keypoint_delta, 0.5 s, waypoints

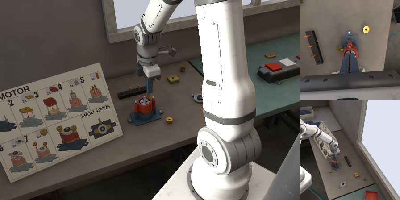R -18 561 719, 0 100 0, 37 0 -93, 2. Camera 698, -2 65 76, 100 3 0

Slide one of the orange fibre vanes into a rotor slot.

R500517500498501504501501496
